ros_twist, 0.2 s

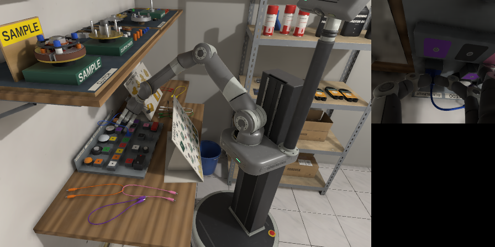R 548 -582 918, 53 -27 -80, 44 90 -1, 3, tips 0 -15 160, 30 95 176, 0 12 161, -30 95 176. Base. Camera 728 691 1714, -36 -75 -56, -91 42 2

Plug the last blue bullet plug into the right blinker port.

twist: {linear: {x: 0.002, y: -0.004, z: -0.013}, angular: {x: 0.00, y: 0.00, z: 0.00}}
gripper: {position: 0.000}
thumb: {thumb_x: 0.000, thumb_y: 0.000, thumb_z: 0.000}
index: {index_x: 0.000, index_y: 0.000, index_z: 0.000}
middle: {middle_x: 0.000, middle_y: 0.000, middle_z: 0.000}
ring: {ring_x: 0.000, ring_y: 0.000, ring_z: 0.000}
cmd_vel: {linear: {x: 0.000, y: 0.000}, angular: {z: 0.00}}
